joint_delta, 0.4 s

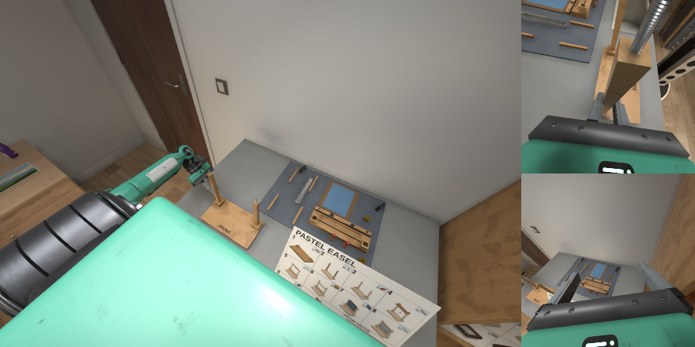R joints 4 49 38 144 -102 84 9, 439 -359 608, 82 38 -43, 43 -90 2, 110. L joints -1 50 -2 74 -84 89 -107, 435 494 140, 0 -71 -70, -100 0 0, 18. Torso joints 838. Base. Head 32 50. Camera 118 41 864, 54 34 -77, 53 -85 0

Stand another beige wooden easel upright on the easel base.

L503498497493498498494482 B500500500
